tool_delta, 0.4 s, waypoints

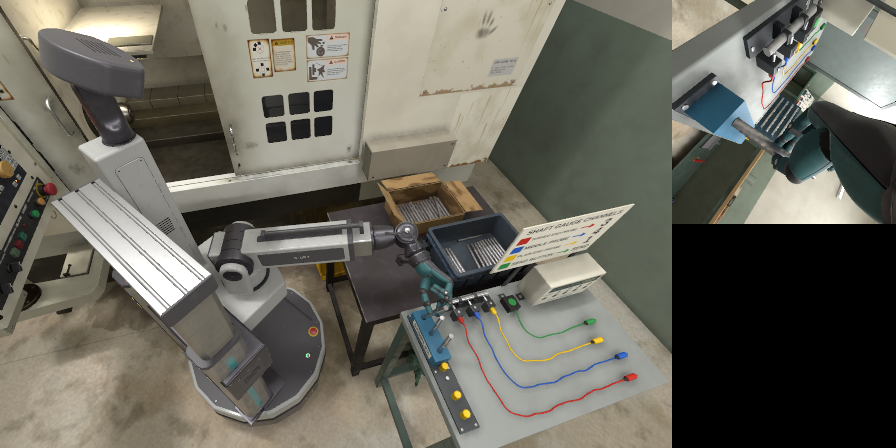R 303 815 387, -19 24 -95, 98 14 -16, 8, tips 15 34 122, 23 57 122, 6 58 123, -8 28 64, -17 31 57. Base. Camera 1020, 3 76 65, 100 -3 0

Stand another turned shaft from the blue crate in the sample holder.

R503497496500494503492t503524489i498488496m499490495r500500498l501500501 B500500500
